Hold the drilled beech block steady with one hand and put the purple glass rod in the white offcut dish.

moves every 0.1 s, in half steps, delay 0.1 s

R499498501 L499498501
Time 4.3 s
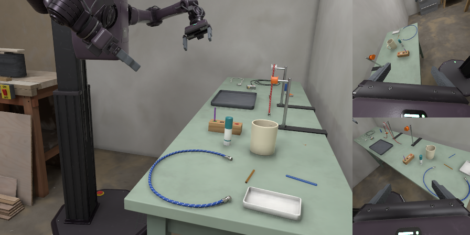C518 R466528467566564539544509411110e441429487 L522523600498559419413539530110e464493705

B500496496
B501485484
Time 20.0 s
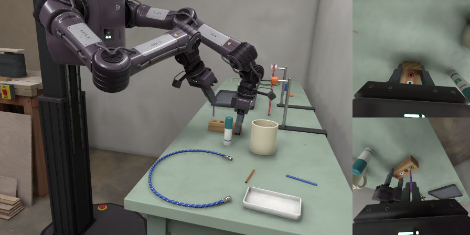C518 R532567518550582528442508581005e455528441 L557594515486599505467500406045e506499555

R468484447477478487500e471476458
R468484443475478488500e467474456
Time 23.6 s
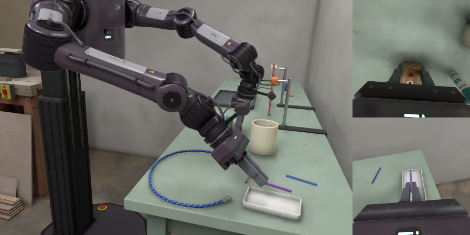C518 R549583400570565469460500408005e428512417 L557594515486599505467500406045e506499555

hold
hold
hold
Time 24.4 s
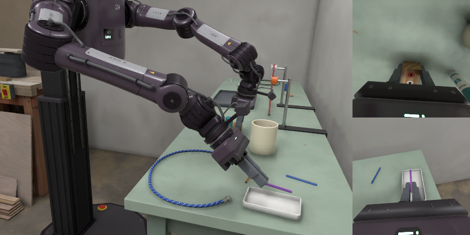C518 R549583400570565470460500408005e428512417 L557594515486599505467500406045e506499555

R499496502
R499498502
R501506498500498500500
R500516496
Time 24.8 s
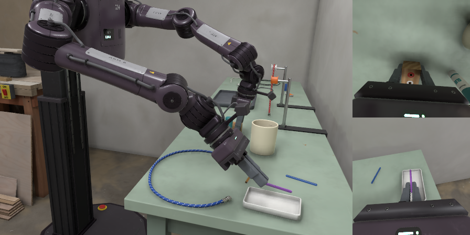C518 R549583400570565469460500408005e428512417 L556594515486599505467500406045e506499555

R499524497
R498528499
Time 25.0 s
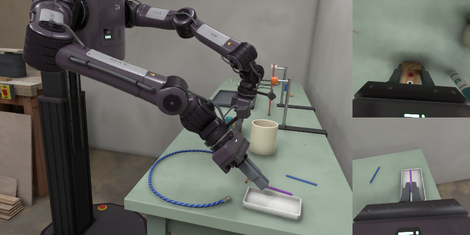C518 R550585399570565470461500408005e429513418 L556594515486599505467500406045e506499555

R497524501499500502500
R499518502
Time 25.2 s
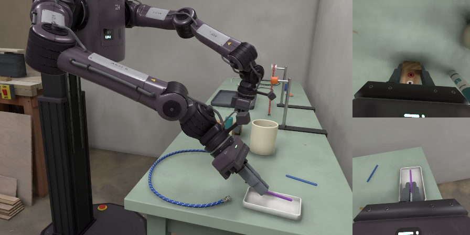C518 R550589399570565470461500408005e429514418 L556594515486599505467500406045e506499555

R498514503
R496508502
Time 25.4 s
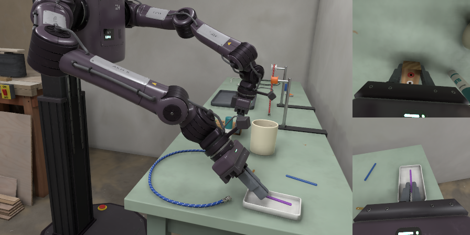C518 R550591399570565470461500408005e430515419 L556594515486599505467500406045e506499555

R498502503
hold
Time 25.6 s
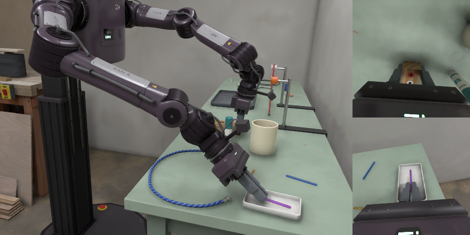C518 R550592399570565470461500408005e430516419 L556594515486599505467500406045e506499555

hold
R498498503500500500515
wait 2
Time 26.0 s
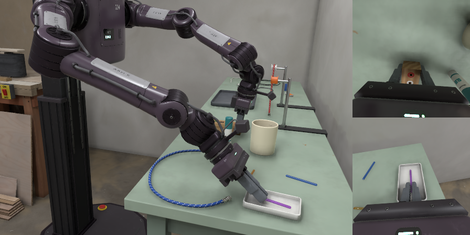C518 R550592399570565470460500408005e430516419 L556594515486599505467500406045e506499555

hold
hold
